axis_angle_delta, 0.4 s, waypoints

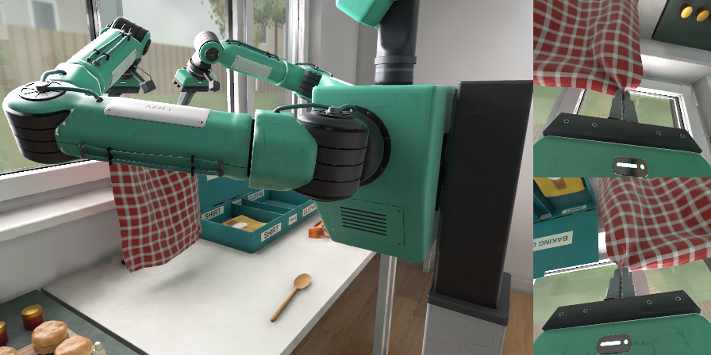R 717 -60 488, 60 0 -80, 0 100 0, 3. L 717 194 486, 60 0 -80, 1 100 0, 3. Base. Camera -148 732 543, 55 -80 -24, -82 -57 0

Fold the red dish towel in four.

right position: 4.2 -0.1 -0.3; rotation: -0.11 -0.99 0.10 0.6; gripper: 0.5
left position: 4.1 0.0 -0.3; rotation: -0.02 -1.00 0.00 0.9; gripper: 0.5
base: 0.0 0.0 0.0
